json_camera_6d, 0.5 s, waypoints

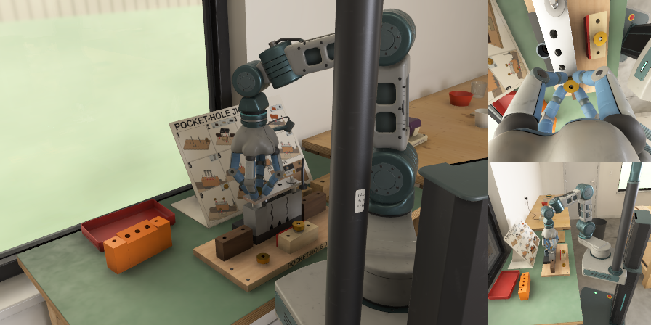R 30 60 1101, 5 92 38, -25 38 -89, 25, tips 0 -18 158, 21 0 157, 0 26 157, -20 0 158. Base. Camera 609, -4 -93 -37
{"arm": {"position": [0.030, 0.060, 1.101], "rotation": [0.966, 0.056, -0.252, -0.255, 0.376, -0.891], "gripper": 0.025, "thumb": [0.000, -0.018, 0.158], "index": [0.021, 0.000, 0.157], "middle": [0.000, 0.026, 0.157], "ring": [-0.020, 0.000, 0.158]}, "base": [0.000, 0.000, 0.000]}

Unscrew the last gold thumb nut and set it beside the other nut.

{"arm": {"position": [0.025, 0.061, 1.097], "rotation": [0.766, -0.269, 0.584, 0.642, 0.263, -0.721], "gripper": 0.010, "thumb": [0.000, -0.008, 0.153], "index": [0.006, 0.000, 0.150], "middle": [-0.002, 0.011, 0.150], "ring": [-0.003, 0.000, 0.149]}, "base": [0.000, 0.000, 0.001]}
